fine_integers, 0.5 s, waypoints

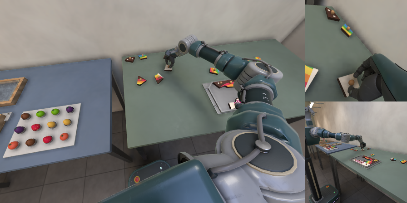R 649 -361 37, 0 0 -100, 99 13 0, 12, tips 15 27 124, 15 66 125, 7 43 74, -10 40 66, -21 39 60. Base. Head -22 58. Camera 117 -31 570, 49 -19 -85, -38 -93 0
64850,-36110,3738,-20718,-23589,30,1245,1522,2697,12420,1508,6585,12536,666,4298,7388,-1014,3993,6593,-2104,3901,5978,0,0,0,-3848,10160

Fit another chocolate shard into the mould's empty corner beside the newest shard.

64936,-36198,2788,-20730,-23591,8,116,1532,3424,12422,1576,5618,12577,661,4308,7409,-1018,3983,6596,-2145,3874,5898,-5,-14,1,-3848,10160
